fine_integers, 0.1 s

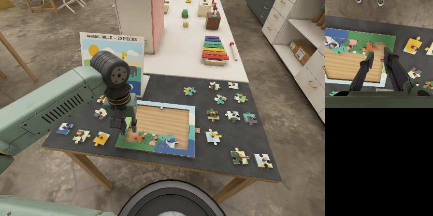R 514 175 75, 0 -1 -100, -11 99 -1, 26. Base. Camera 233 11 529, 65 10 -75, 15 -99 0
51366,17490,7488,-1703,31361,-89,2617,0,0,0

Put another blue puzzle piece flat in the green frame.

51292,24051,7488,-4295,31116,49,2617,-27,-19,-1
